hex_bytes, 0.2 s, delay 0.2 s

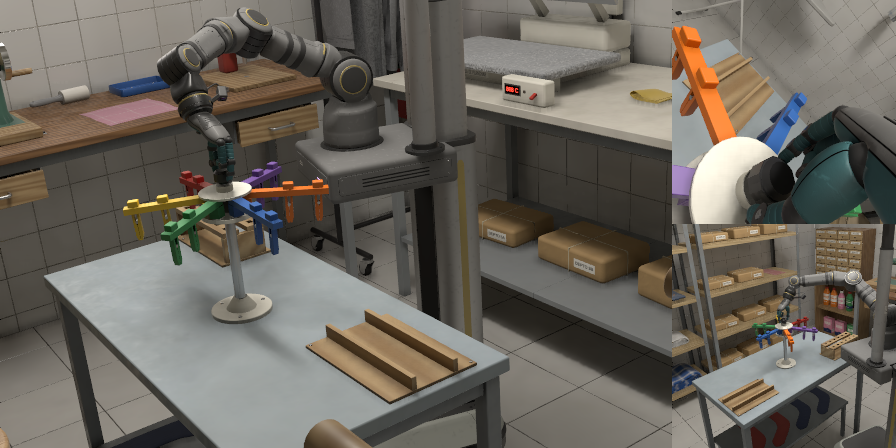R -256 493 1630, -1 100 0, 54 0 -84, 27, tips 12 12 104, 12 66 105, 5 36 62. Base. Camera 775, -3 35 94, 100 9 0

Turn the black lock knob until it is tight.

8047FD802800800800AA8800800800800800800800800800800800800
